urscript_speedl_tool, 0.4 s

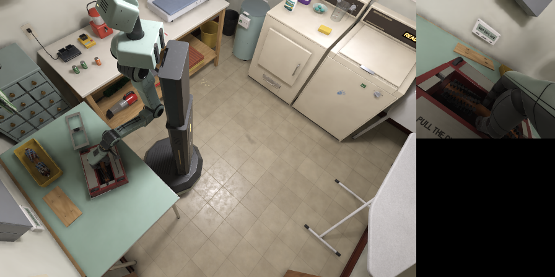R -562 1308 457, -4 100 -3, -89 -5 -45, 15, tips 20 32 148, 21 79 150, 8 54 77, -13 51 68. Base. Camera 1359, 6 89 45, 100 -6 0

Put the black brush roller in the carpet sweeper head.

speedl(in_tool([0.000, 0.003, -0.022, 0.00, 0.00, 0.00]), a=5)
rq_move(216)
set_thumb([0.000, 0.000, 0.002])
set_index([0.000, 0.000, 0.000])
set_middle([0.000, 0.000, 0.000])
set_ring([0.000, 0.000, 0.000])
set_base([0.000, 0.000, 0.000])
